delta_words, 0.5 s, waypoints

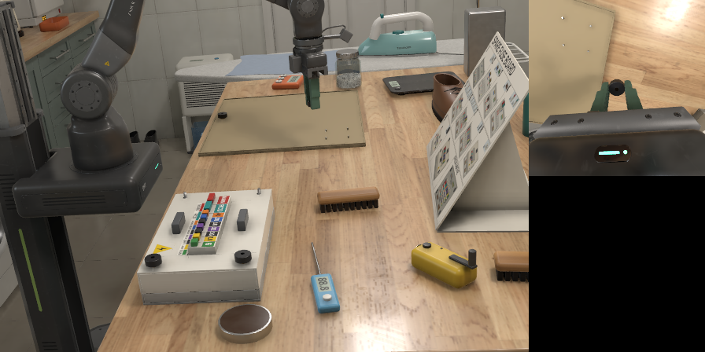R 67 469 1556, 0 100 0, 25 0 -97, 25. Base. Camera 1460, -4 38 92, 100 10 0

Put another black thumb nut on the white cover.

R left 38 up 13 near 98 ccw 33 close 25 B500500500
